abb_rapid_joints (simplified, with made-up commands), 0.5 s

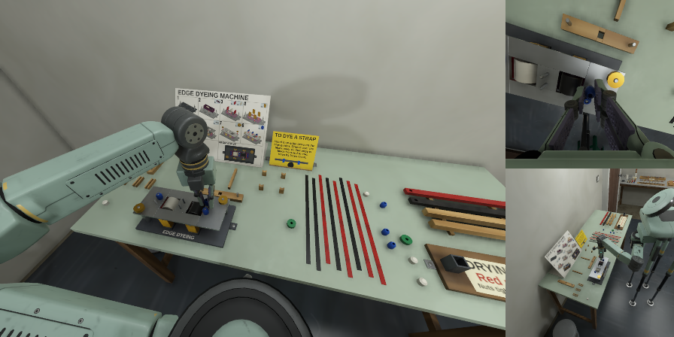R joints -80 105 75 129 69 92 -48, 569 78 115, 0 0 -100, -6 -100 0, 15. Torso joints 618. Base. Camera 237 -12 551, 71 -11 -70, -15 -99 0
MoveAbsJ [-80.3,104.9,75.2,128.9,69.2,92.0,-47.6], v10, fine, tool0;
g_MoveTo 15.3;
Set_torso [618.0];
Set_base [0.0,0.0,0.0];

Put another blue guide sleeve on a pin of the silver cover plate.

MoveAbsJ [-80.2,104.0,77.4,129.9,71.3,90.7,-48.0], v40, fine, tool0;
g_MoveTo 0.0;
